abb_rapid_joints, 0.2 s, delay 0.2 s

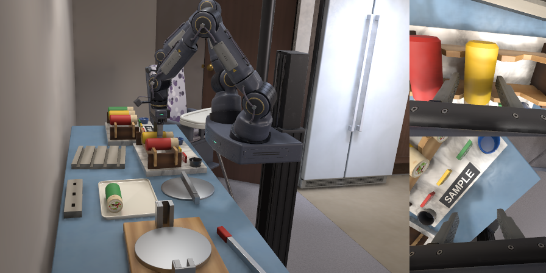R joints -6 11 -42 117 -13 44 17, 323 -404 171, 0 0 -100, -68 -74 0, 65. L joints -37 48 -8 104 -18 40 49, 404 -8 107, 0 0 -100, 4 -100 0, 62. Torso joints 574. Base. Camera 668 1553 590, -27 -92 -29, -96 27 6
T_ROB_R: MoveAbsJ [-6.3,11.1,-41.7,116.9,-13.4,44.0,17.1], vmax, fine, tool0;
T_ROB_R: g_MoveTo 65.0;
T_ROB_L: MoveAbsJ [-36.8,48.1,-7.6,103.9,-18.1,40.3,48.7], vmax, fine, tool0;
T_ROB_L: g_MoveTo 62.2;
Set_torso [574.3];
Set_base [0.0,0.0,0.0];

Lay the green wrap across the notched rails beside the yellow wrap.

T_ROB_R: MoveAbsJ [-6.3,11.2,-41.7,116.8,-13.4,44.0,17.2], vmax, fine, tool0;
T_ROB_L: MoveAbsJ [-32.2,39.8,-5.2,102.5,-19.4,49.2,36.5], vmax, fine, tool0;
Set_base [0.0,-0.2,0.0];
